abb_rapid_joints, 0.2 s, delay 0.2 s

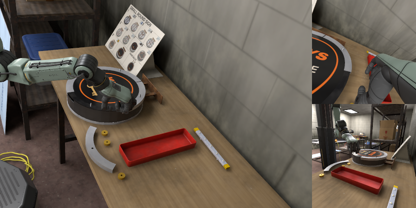R joints 49 19 91 16 -74 -17, 540 -415 114, 7 4 -100, 87 -50 4, 27, tips 22 24 129, 22 88 130, 8 53 89, -13 48 80. Torso joints 708. Base. Camera -54 -1223 908, 57 57 -59, 78 -61 16
MoveAbsJ [49.3,19.3,91.4,15.9,-74.5,-17.1], vmax, fine, tool0;
g_MoveTo 27.1;
Set_thumb [22.2,24.1,129.0];
Set_index [22.2,88.0,130.3];
Set_middle [8.0,52.6,89.2];
Set_ring [-13.3,48.2,79.5];
Set_torso [708.3];
Set_base [0.0,0.0,0.0];

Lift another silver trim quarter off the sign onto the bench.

MoveAbsJ [36.2,27.1,81.4,-1.4,-75.0,7.4], vmax, fine, tool0;
g_MoveTo 27.0;
Set_thumb [22.2,23.6,129.4];
Set_index [22.2,88.1,130.2];
Set_middle [8.0,52.4,89.0];
Set_ring [-13.3,48.8,79.2];
Set_base [-0.1,0.0,0.0];
